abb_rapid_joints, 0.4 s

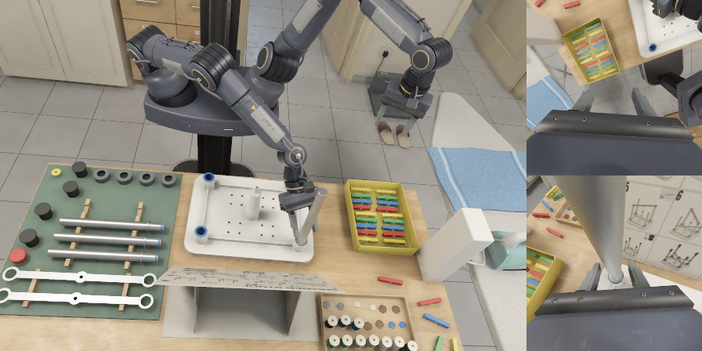R joints -47 82 5 60 -81 32 85, 553 305 128, 65 29 -70, 40 -92 0, 50. L joints 11 7 -24 79 -13 83 -61, 358 501 381, 0 0 -100, -44 -90 0, 66. Torso joints 581. Base. Camera 1086 65 1061, -61 10 -79, 0 99 13
T_ROB_R: MoveAbsJ [-46.6,81.6,4.6,60.3,-81.4,31.7,85.4], vmax, fine, tool0;
T_ROB_R: g_MoveTo 49.7;
T_ROB_L: MoveAbsJ [11.1,6.9,-24.1,79.3,-13.5,82.8,-60.6], vmax, fine, tool0;
T_ROB_L: g_MoveTo 65.8;
Set_torso [581.1];
Set_base [0.0,0.0,0.0];

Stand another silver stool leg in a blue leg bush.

T_ROB_R: MoveAbsJ [-47.6,76.2,6.2,69.0,-80.7,36.1,90.3], vmax, fine, tool0;
T_ROB_L: MoveAbsJ [11.2,7.0,-24.1,79.4,-13.4,82.7,-60.6], vmax, fine, tool0;
Set_base [0.2,-0.1,0.0];
